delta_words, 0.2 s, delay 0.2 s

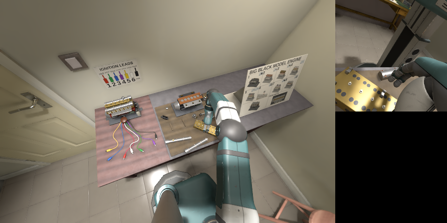R 289 767 326, 19 98 -9, -43 0 -90, 79, tips 15 0 124, 24 93 125, 7 93 125. Base. Head 71 60. Camera 1708, 0 87 50, 100 0 0

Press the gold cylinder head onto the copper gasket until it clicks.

R right 5 down 34 near 3 tipaway 0 open 1t500500500i500500500m500500500 B500500500 E499500
